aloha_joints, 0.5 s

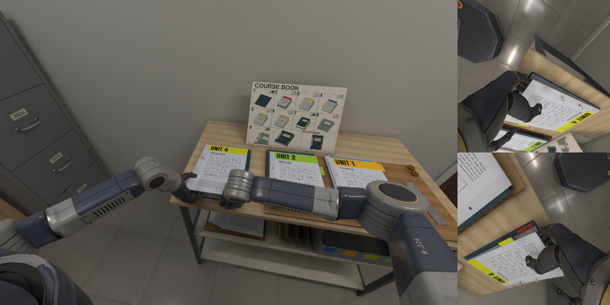R joints 6 75 -95 86 48 -69 -112, 531 84 55, 86 34 -39, -38 -12 -92, 38, tips 17 29 122, 21 85 126, 4 80 125, -13 83 121, -28 88 109. L joints 68 66 -95 106 58 -62 -157, 529 226 56, 87 -32 -38, 39 -6 92, 40, tips 17 -28 122, 21 -85 125, 4 -81 125, -12 -88 121, -27 -89 109. Torso joints 525. Base. Camera 115 17 594, 73 14 -66, 19 -98 0
[1.186, 1.146, -1.662, 1.847, 1.008, -1.082, -2.744, 0.41, 0.017, -0.028, 0.122, 0.021, -0.085, 0.125, 0.004, -0.081, 0.125, -0.012, -0.088, 0.121, -0.027, -0.089, 0.109, 0.098, 1.301, -1.658, 1.500, 0.835, -1.212, -1.961, 0.40, 0.017, 0.029, 0.122, 0.021, 0.085, 0.126, 0.004, 0.080, 0.125, -0.013, 0.083, 0.121, -0.028, 0.088, 0.109, 0.525, 0.000, 0.000, 0.000]

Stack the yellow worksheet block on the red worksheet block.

[1.192, 1.144, -1.669, 1.853, 1.004, -1.084, -2.743, 0.54, 0.015, -0.017, 0.125, 0.021, -0.079, 0.126, 0.005, -0.090, 0.125, -0.012, -0.079, 0.121, -0.027, -0.081, 0.109, 0.099, 1.297, -1.663, 1.506, 0.832, -1.215, -1.956, 0.55, 0.015, 0.017, 0.124, 0.021, 0.079, 0.125, 0.004, 0.091, 0.125, -0.013, 0.079, 0.122, -0.028, 0.080, 0.109, 0.525, 0.000, 0.000, 0.000]
